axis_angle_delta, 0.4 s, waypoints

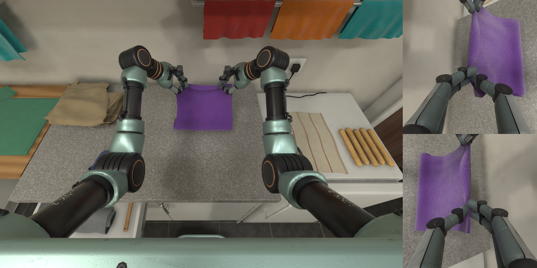R 693 -87 337, 44 50 -74, 86 -1 50, 0, tips 0 -9 146, 12 4 147, -12 7 147. L 694 71 337, 43 -51 -75, -86 1 -50, 0, tips 0 8 145, 12 5 144, -12 -6 147. Base. Head 0 56. Camera 126 0 829, 55 0 -83, 0 -100 0

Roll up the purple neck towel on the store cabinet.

right position: 3.0 0.0 -2.0; rotation: -0.16 -0.93 -0.33 0.5; thumb: 0.0 1.5 -0.7; index: 0.0 -1.3 -0.6; middle: 0.0 -1.1 -0.5
left position: 3.0 0.0 -2.0; rotation: -0.17 -0.97 0.19 0.5; gripper: 0.0; thumb: 0.0 -1.4 -0.7; index: 0.0 0.6 -0.3; middle: 0.0 1.2 -0.5
base: 0.0 0.0 0.0
